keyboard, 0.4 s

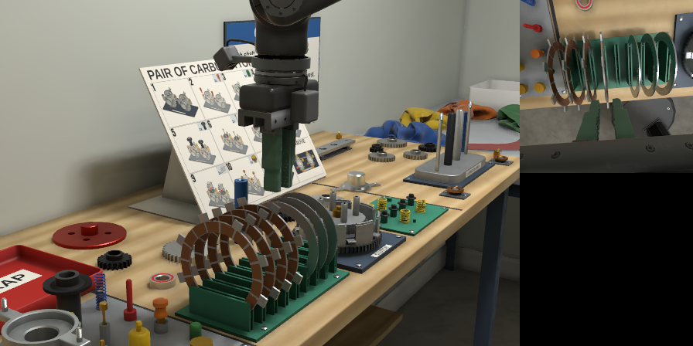R 25 227 826, -1 100 0, 56 0 83, 16. Base. Camera 394, 0 26 97, 100 -1 0

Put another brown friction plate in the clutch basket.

> d1 f24
